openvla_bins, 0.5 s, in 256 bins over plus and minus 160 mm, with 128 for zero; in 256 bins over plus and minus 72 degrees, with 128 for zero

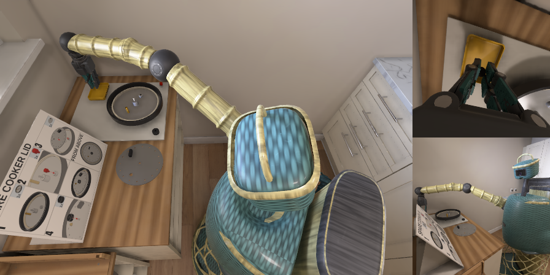R -592 -288 1121, 0 55 83, 100 -3 2, 13. Base. Camera 1672, 1 -55 -84

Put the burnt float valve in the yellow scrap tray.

128 133 135 128 128 128 0 128 128 128
